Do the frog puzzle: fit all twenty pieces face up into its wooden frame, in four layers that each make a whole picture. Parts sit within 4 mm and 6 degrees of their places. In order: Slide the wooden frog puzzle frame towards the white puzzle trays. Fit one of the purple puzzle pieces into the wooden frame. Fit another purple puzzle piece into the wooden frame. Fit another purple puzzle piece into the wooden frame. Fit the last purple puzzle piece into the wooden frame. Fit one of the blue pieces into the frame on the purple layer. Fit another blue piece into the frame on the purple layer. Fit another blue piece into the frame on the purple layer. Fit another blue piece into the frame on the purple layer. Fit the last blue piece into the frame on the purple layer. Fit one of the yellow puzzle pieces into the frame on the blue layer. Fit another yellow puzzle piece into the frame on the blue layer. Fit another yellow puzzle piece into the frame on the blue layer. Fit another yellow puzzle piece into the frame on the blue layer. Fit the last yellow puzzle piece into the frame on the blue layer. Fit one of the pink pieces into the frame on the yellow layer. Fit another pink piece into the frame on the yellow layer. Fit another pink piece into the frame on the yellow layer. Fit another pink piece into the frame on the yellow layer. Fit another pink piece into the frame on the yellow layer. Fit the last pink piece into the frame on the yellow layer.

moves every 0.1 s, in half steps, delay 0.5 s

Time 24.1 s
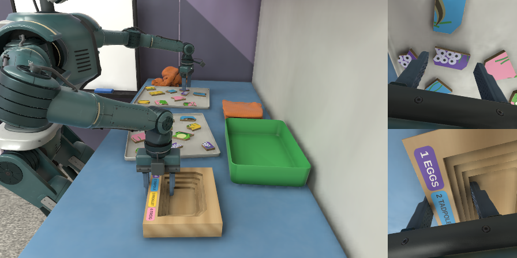C525 R477624415499600500600501506054e436538361 L493616640500600500470500405072e425546611

R497498522502494499500
R499498515
hold
hold
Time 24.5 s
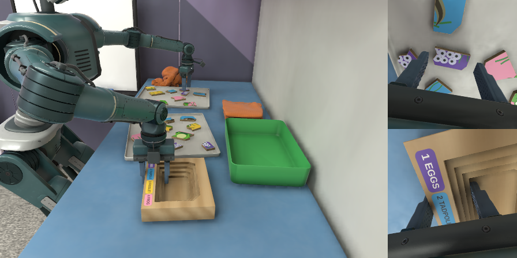C525 R473624426500600500600500509054e443538365 L493616640500600500470500405072e425546611

hold
hold
R503498501502496499512
hold
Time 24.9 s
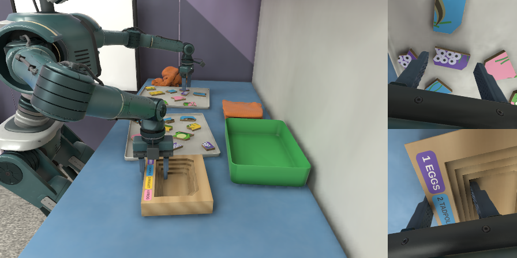C525 R472624430500600500599500510054e445538367 L493616640500600500470500405072e425546611

hold
hold
R500498500
R500496500
R500486500
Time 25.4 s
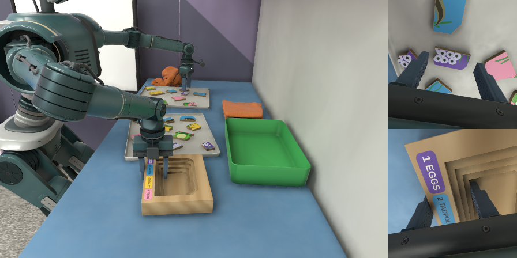C525 R472623430500600500599500511058e445538367 L493616640500600500470500405072e425546611

R499472498
R499460498
R500454500
R501456508500512500500
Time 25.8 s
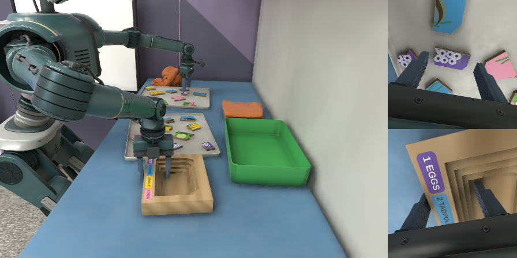C525 R472623430500600501599500512066e445538366 L493616640500600500470500405072e425546611

R504466520500530500500
R509478535500552500500e531488526
R511488547500572500500e543488535
R512492557500586500500e549492541
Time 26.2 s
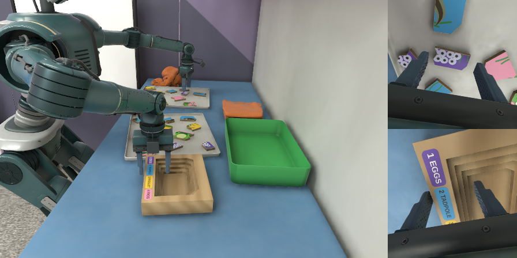C525 R472617430500600501599500512066e443536365 L493616640500600500470500405072e425546611

R511496561502592499500e548500543
R511500561502594499507e547500548
R511502561500596500500e545504548
R513502561500596500500e544502553
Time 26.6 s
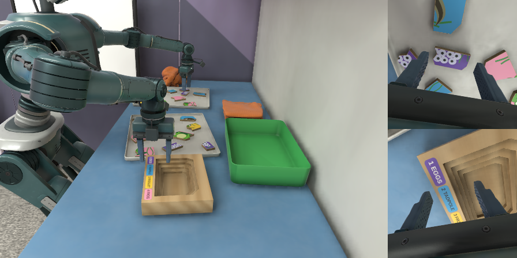C525 R474610435500600500599500485066e448533369 L493616640500600500470500405072e425546611

R511504560502594499500e537506551
R513504561502594499500e536506553
R511508561500596500500e534512554
R513508561502596499500e531510555
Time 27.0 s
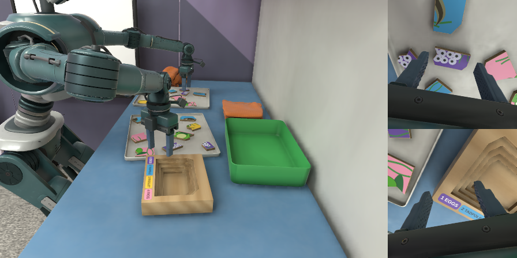C525 R476610448501600500568500427072e459533380 L493616640500600500470500405072e425546611

R511514560502594499500e527516558
R512512557500588500500e525514557
R510514551500580500500e520514550
R509516541502564499500e515510539
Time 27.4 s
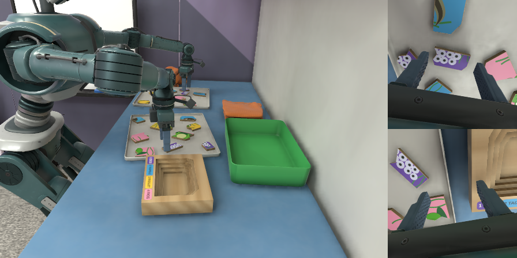C525 R479610461500600500506500400073e467535391 L493616640500600500470500405072e425546611

R505520528502544499500e508512525
R503516516500524500500e504512513
R502508506500510500500
hold
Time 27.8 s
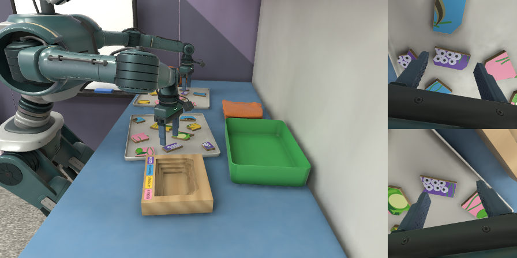C525 R481613473500600499443499418073e472537403 L493616640500600500470500405072e425546611

hold
hold
R494514500 L496520501
R490526501500498500500 L494536502501502497500
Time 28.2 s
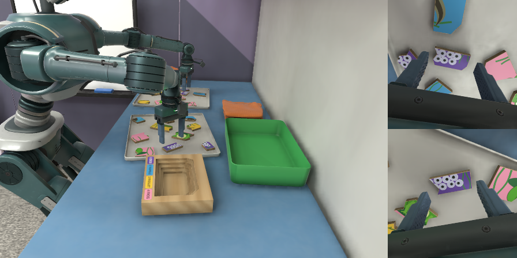C525 R482616478500600500422499437073e473540407 L493616640500600500470500405072e425546611

R492526502 L496538501
R498518501 L498524501
R500518500 L499514498
R500516500 L500506500500500500483
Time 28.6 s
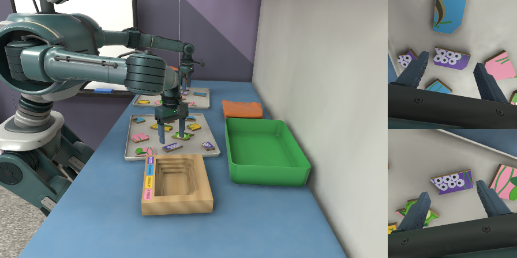C525 R482617478500600500422500437073e473540407 L493617640500600500470500405072e425547611

R500510500 L500502500
hold
R500502500
R500502500500500500483
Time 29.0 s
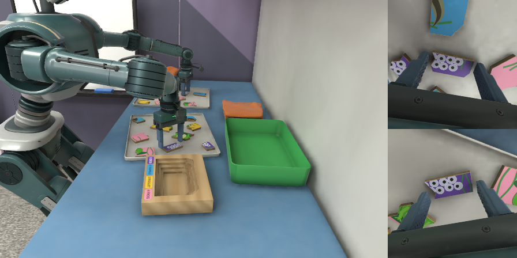C525 R481622478500600500423500437073e473543408 L492623640501600501469501405072e425549611

hold
hold
hold
hold
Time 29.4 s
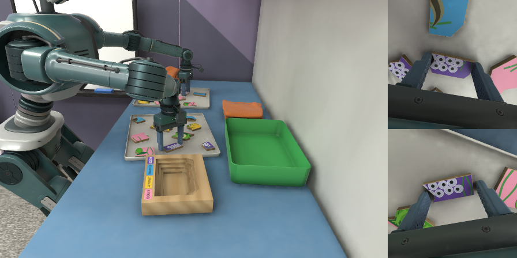C525 R481624478500600500423500437073e473544408 L492623640501600501469501405063e425549611

hold
R500492500500500500490 L499484498
R499482498 L501468491500504500500
R500470494500498500500 L502460461500516500500
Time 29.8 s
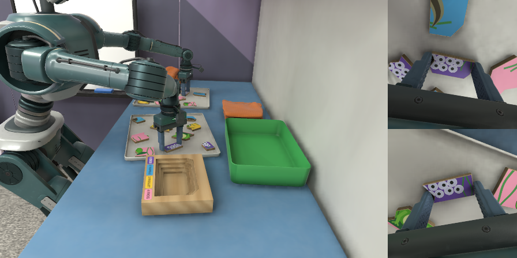C525 R481624478500600500423500437064e473544408 L492623640501600501469501405063e425549611

R499464485500494500500 L503462425500530500500
R498462467501484502500 L505466398500542500500
R496464449500474500500 L504472381500550500500e490482507
R495468432500466500500 L505478372500552500500
R494474422500462500500 L504482370500552500500
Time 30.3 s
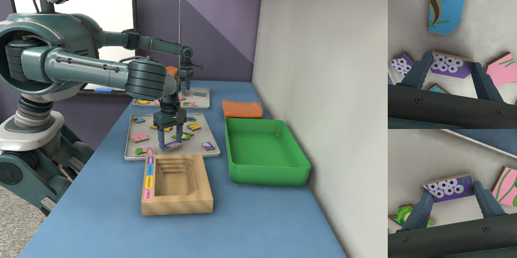C525 R481620478500600500423500436064e473542407 L492618636501600500464501407063e422547612

R492478418498460501500e460480429 L504484370498552501500
R494482416498458501500e453482427 L504484370498554501500e527496487
R494486416498458501500e449486428 L504486370500554500500
R493490414500458500500e444488432 L504488368500552500500
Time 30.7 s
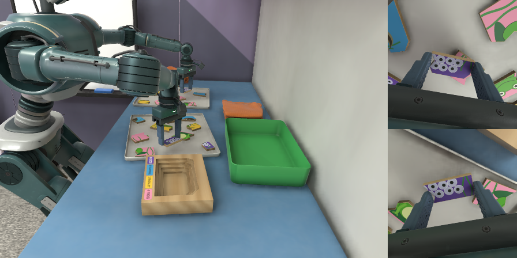C525 R480613468500600500435500424064e469537396 L493612612501600501435501424063e419544614

R493494414500458500500e439498436 L504492368500552500500
R494496416500458500500e433502436 L504492370498552501500
R493500420498462501500 L505492372498552501500
R494502428498466501500 L505490372500552500500
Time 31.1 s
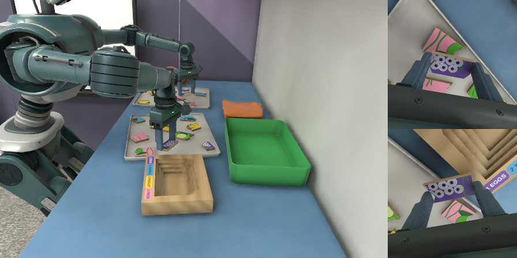C525 R479609451500600500461500408064e459534381 L495609585501600500411501454063e425543612

R495508441498470501500 L504492370500552500500
R495510453500476500500 L504494368500552500500
R497512472500484500500 L504496370498552501500e565498422
R499514484500492500500 L504498370498552501500
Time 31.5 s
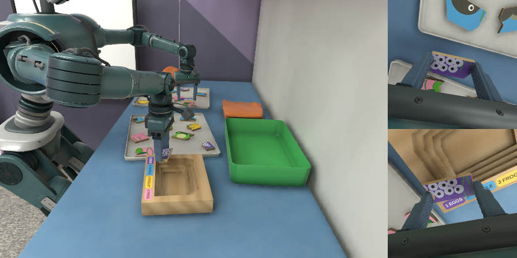C525 R477608433500600500489500401064e446534367 L496607557501600500400501491063e437544604

L504498370500552500500
L504498370499554498500
L504498370499554498500
L504502370498552501500e536498390
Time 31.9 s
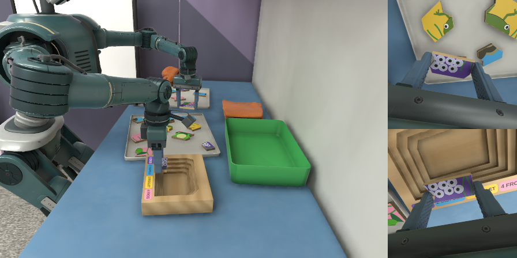C525 R476610423500600500507500400064e437535361 L497606529500600500405500530063e452544589

L504506370498552501500
L505506372500550500500
L502510384500546500500
L503514400497540499500
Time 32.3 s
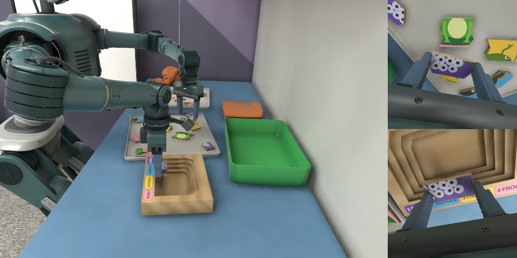C525 R476611422500600500508500400064e437536361 L498605502501600500423500564063e463545568

L503520430497528499500
L503520457499516498500
L501512483500508500500
L501504496
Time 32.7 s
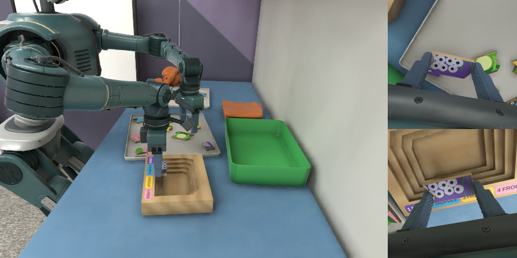C525 R476611422500600500508500400064e437536361 L499607475499600501452499588063e467546542

hold
hold
B500500499
B500497489
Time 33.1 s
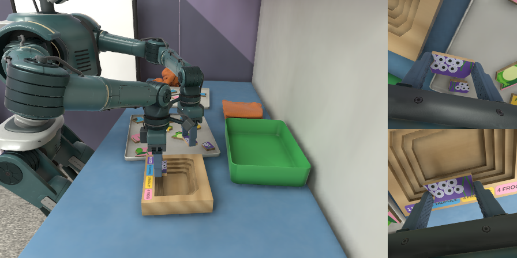C525 R476611422500600500508500400064e437536361 L499610465500600500465500594063e465548531

B500491472
B500485454
B500482443
B499482440
B499484446
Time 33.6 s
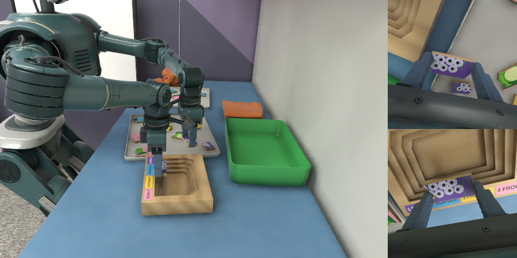C525 R476611422500600500508500400064e436536360 L499610464500600500466500594063e466548530

B500488460
B500493479
R501500502
hold
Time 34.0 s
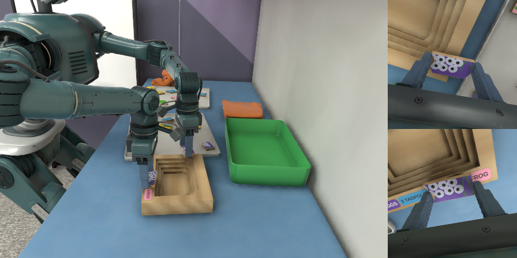C525 R467611403500600500494500400064e416536347 L496611442500600500479500598063e472548510

hold
hold
hold
L507518502499500498500
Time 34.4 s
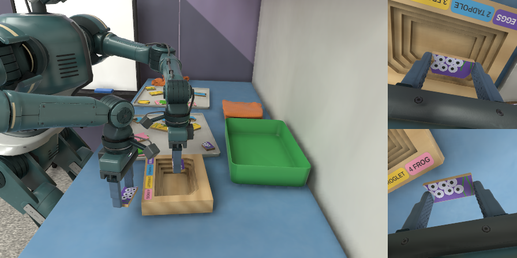C525 R458611390500600500484500401064e406536341 L491611426500600500489500599063e474548499

L512534505499502498500
L510544505499502498500
L505542503
L503532501
